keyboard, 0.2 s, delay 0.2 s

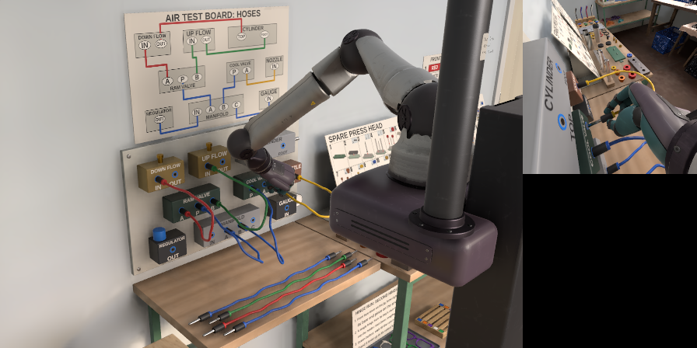R 43 552 1375, -12 78 61, 99 13 3, 0, tips 3 35 123, 19 54 125, 6 45 62, -10 43 56, -22 42 51. Base. Camera 1604, 0 35 94, 100 0 0

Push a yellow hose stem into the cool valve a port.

-
